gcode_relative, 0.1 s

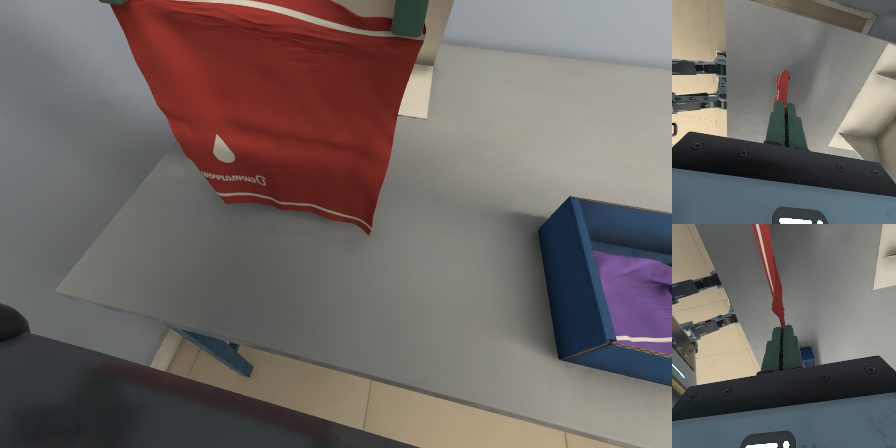R 472 26 274, 0 0 -100, 100 1 0, 2. L 470 258 274, 0 0 -100, 100 0 0, 2. Base. Head 14 55. Camera 230 18 362, 56 14 -82, 24 -97 0

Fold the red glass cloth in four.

T1 G91 G1 X0.0 Y0.0 Z0.0 A0.0 B0.0 C0.0 S0.0
T2 G91 G1 X0.0 Y0.0 Z0.0 A0.0 B0.0 C0.0 S0.0
